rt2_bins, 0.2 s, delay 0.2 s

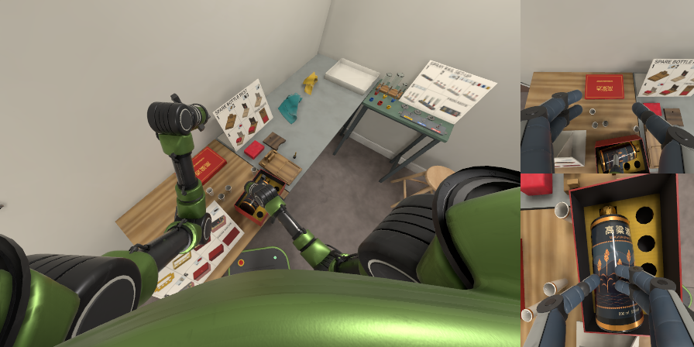R 454 -27 917, 28 -7 -96, -64 -76 -14, 20, tips 0 -19 145, 12 19 147, -12 18 145. L 576 179 1297, 45 35 -82, 61 -80 0, 70, tips 0 44 145, 12 -43 146, -12 -42 147. Base. Camera 98 -8 1783, 47 -6 -88, -13 -99 0

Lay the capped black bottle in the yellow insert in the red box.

0 128 128 128 128 128 128 228 128 130 128 128 127 128 128 128 128 128 128 128 128 128 128 113 128 128 128 128 128 128 128 128 128 128 128 128
